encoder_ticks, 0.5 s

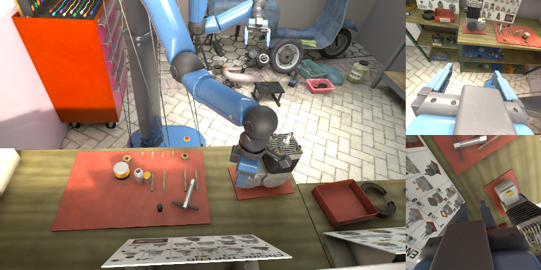R joints 31 43 60 0 -104 137, 588 -523 218, 0 0 -100, -20 98 0, 32. L joints 30 -6 126 63 -111 -68, 408 189 278, 33 -77 -54, -92 -39 0, 94. Torso joints 775. Base. Camera 612 -946 803, -24 65 -72, 90 43 8
2403,2542,2735,2050,868,3608,32,2388,1979,3477,2765,788,1278,94,775,0,0,2048

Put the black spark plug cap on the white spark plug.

2525,2462,2763,2048,919,3477,32,2388,1979,3477,2765,787,1278,94,775,0,0,2048
